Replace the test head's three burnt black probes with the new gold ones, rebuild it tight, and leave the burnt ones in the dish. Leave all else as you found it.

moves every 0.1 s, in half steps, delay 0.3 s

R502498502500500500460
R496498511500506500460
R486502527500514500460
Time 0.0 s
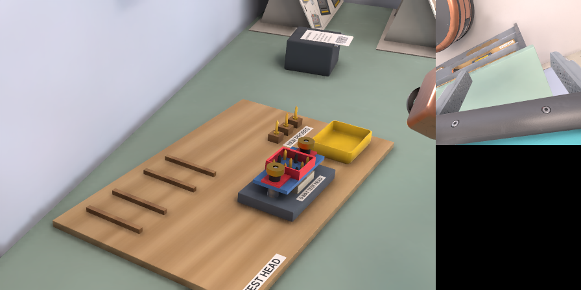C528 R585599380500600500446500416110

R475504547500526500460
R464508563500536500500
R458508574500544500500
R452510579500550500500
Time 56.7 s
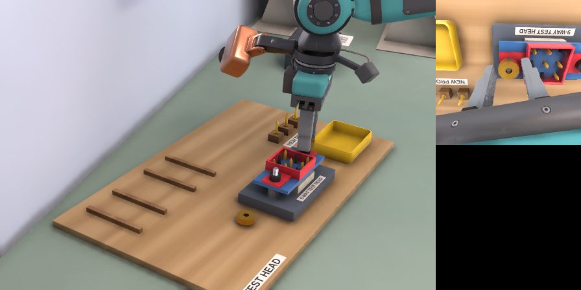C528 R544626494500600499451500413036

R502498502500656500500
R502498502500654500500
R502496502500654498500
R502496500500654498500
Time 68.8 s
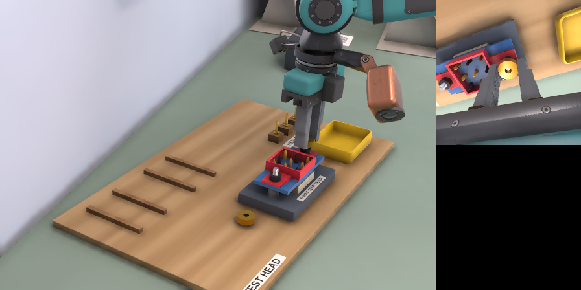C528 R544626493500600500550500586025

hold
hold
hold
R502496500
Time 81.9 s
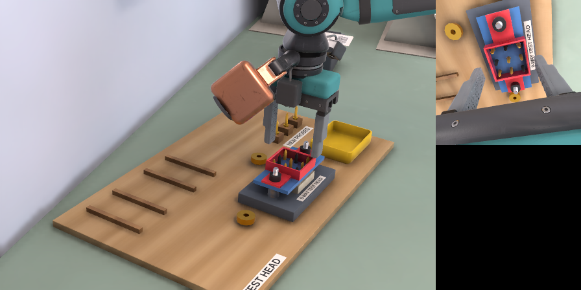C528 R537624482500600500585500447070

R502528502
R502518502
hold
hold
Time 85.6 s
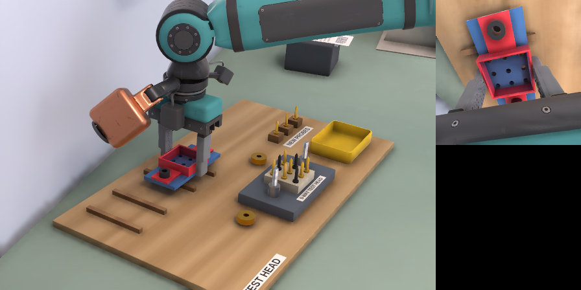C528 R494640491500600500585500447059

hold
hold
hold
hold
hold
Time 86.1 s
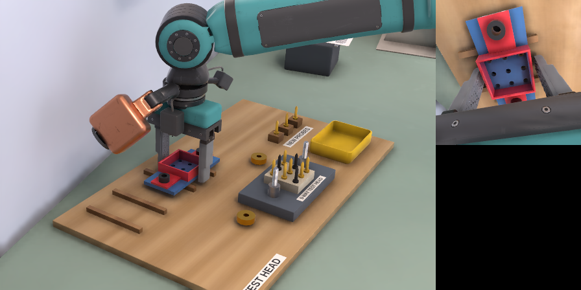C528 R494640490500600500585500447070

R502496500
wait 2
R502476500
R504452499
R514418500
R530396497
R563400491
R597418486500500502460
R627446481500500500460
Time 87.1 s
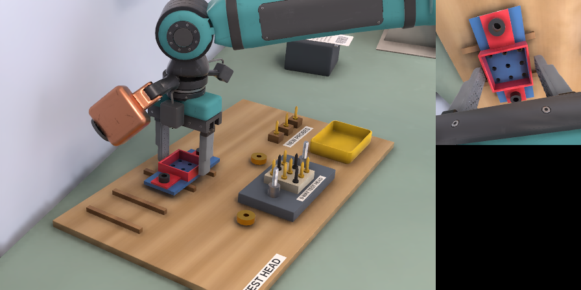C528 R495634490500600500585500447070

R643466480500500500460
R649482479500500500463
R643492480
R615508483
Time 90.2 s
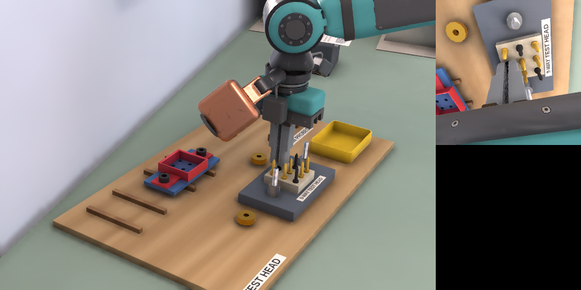C528 R533630484500600500585500447003

R546420545493500505500
R568452568485500509500
R585476583480500513500
R592496592476500514500
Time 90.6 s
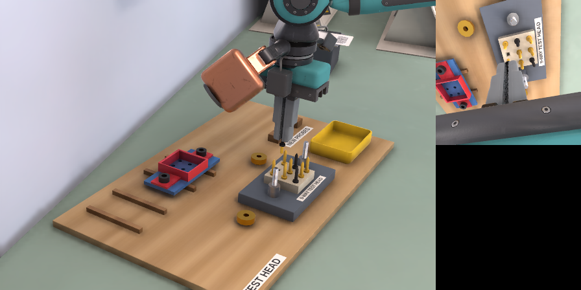C528 R535617487499600499585500447003

R597506595474500516500
R597510595472500517500
R597516595472502517500
R592532590472502517500
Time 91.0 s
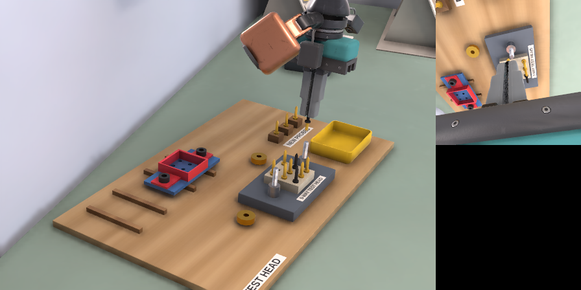C528 R548615500492599487585500448003

R583552582474500516500
R560576557478500514500
R536592533482500511500
R516586513487500508500
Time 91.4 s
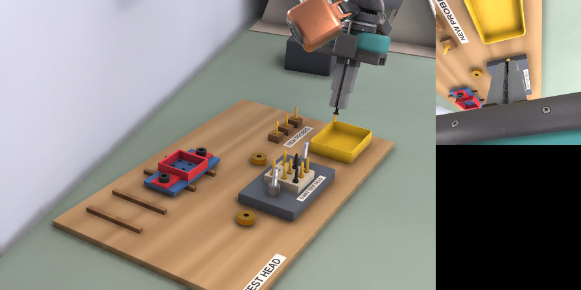C528 R562619514483594472585500447003

R507566503
R504540499
R504518499500500500510
R502506500500500500509
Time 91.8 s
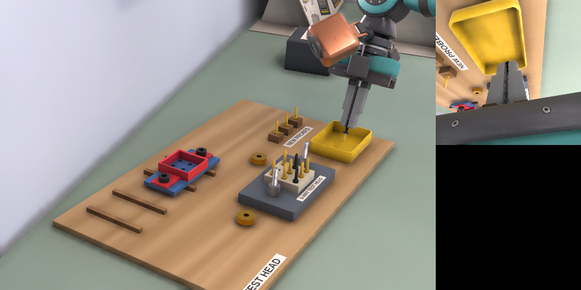C528 R566632518478591464585500448003

hold
hold
hold
hold
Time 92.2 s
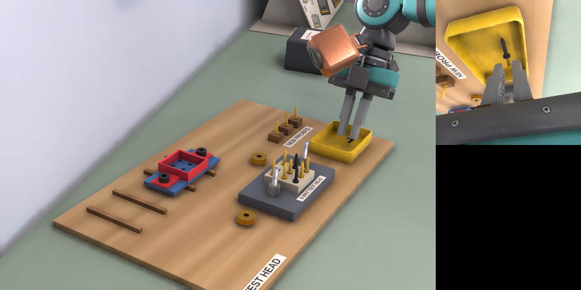C528 R566635518478590464585500447012

hold
hold
R502500498
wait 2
R500498498
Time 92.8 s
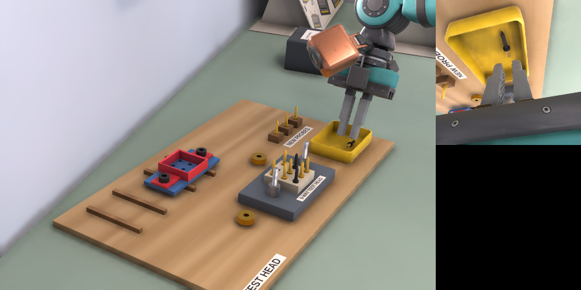C528 R566635518478590464585500447012

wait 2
R502480500502500500500
R498462502506500497500
R477446508513500492500
R450442514522500486500
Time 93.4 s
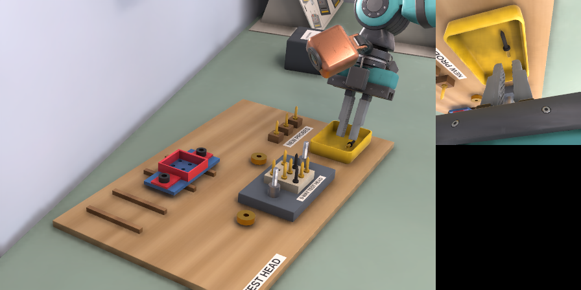C528 R566635518478590464585500447012

R417460524531500481500
R391482530537500478500
R380502532539500477500
R378512533539500477500
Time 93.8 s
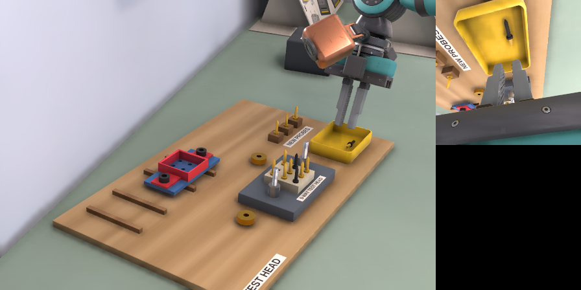C528 R562628519482594470585500448012

R397512527535500480500
R418508522528500485500
R452504514519500491500
R475500506
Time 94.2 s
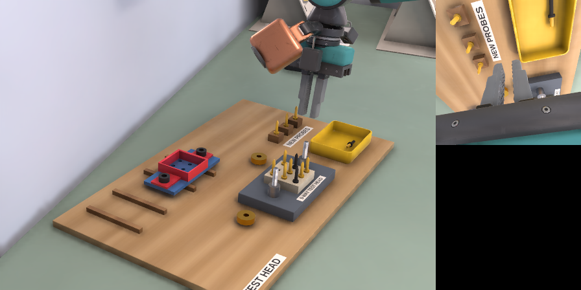C528 R544628525495599490585499447012

R492498503
hold
hold
hold
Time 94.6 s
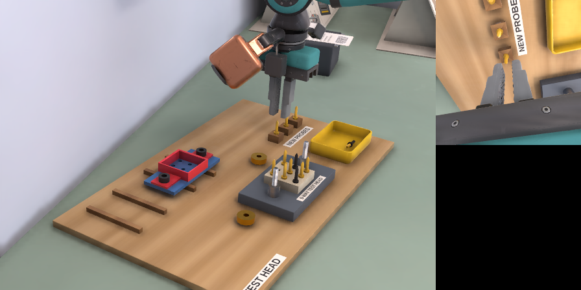C528 R536629527500600500585500447012

hold
hold
R504498501
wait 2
R502508502
R502520502
R502530502
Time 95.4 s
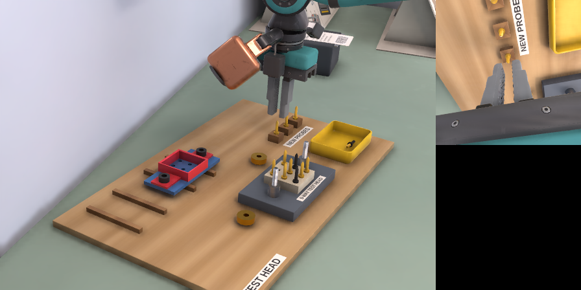C528 R536629527500600500585500447012

R502532502
R502528502
R502520500
hold
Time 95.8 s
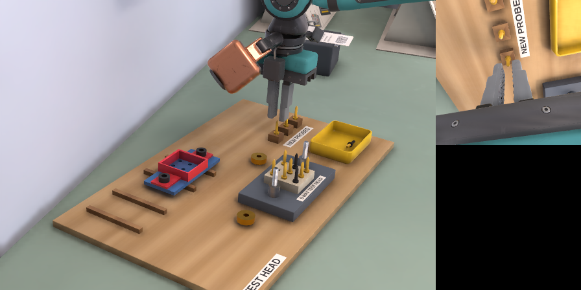C528 R536632527500600500585500447012

hold
hold
R502498500500502500488
hold
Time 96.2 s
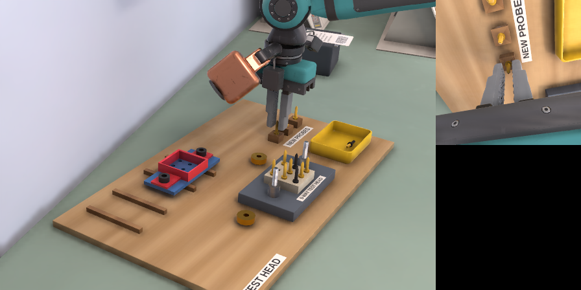C528 R536636527500600500585500447012

hold
hold
hold
hold
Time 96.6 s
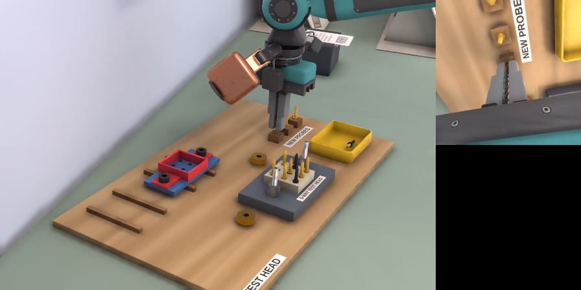C528 R536636527500600500585500447003

R502480502
R502456500
R501418494
R501392482
R499394445
R496414405
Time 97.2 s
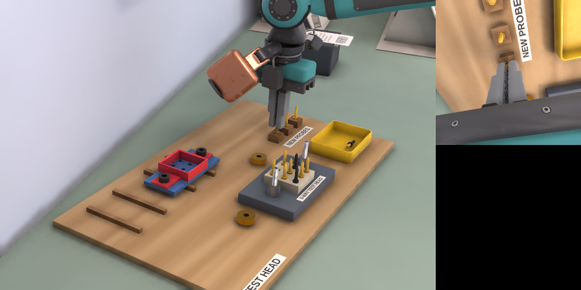C528 R536632527500600500585500447003

R495446371500498500500
R494472353
R492490345
R493500347
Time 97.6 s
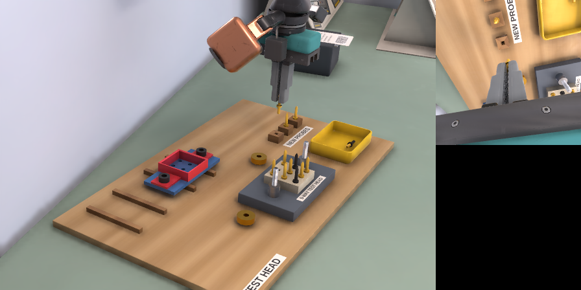C528 R535618519500600500585500447003

R494504367
R497504395
R499502433
hold
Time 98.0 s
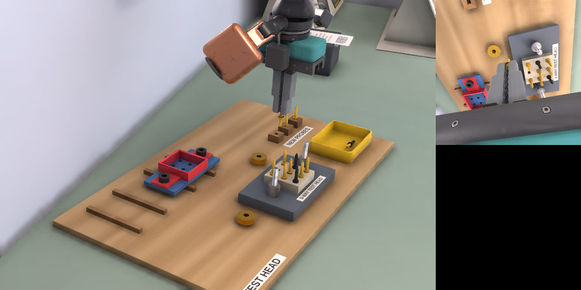C528 R533616496500600501585500447003

hold
hold
hold
hold
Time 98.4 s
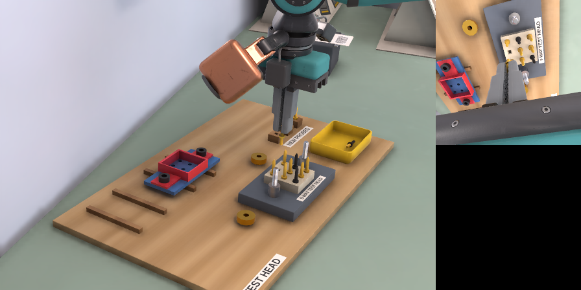C528 R533617485500600500585500447003

R502518500
R502538500
R502554500
R502558500
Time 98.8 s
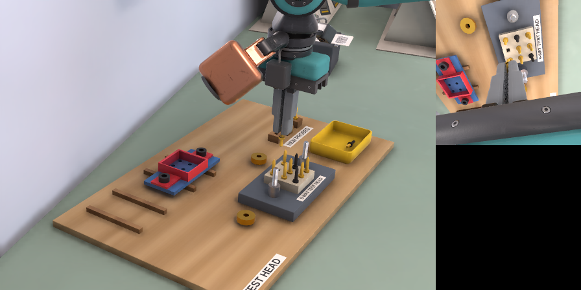C528 R533617485500600500585500447003

R502552502
R504544501
R504536501
R504532499
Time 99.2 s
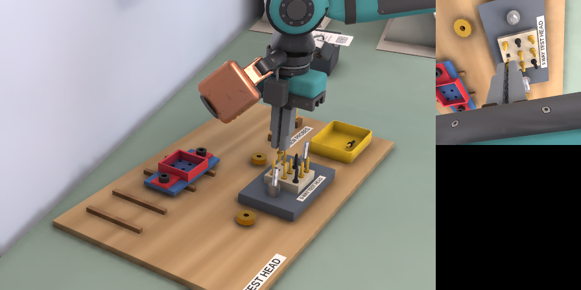C528 R533626484500600500585500447003

R502524500
hold
hold
hold
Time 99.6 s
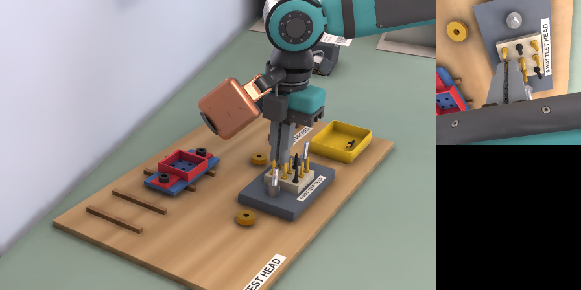C528 R533631484500600500585500447004

R502504500
R502500500500500500510
R502500500500500500506
hold
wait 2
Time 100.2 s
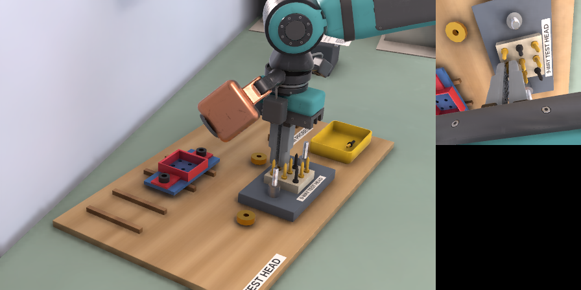C528 R533631484500600500585500447013

hold
R502496502
hold
hold
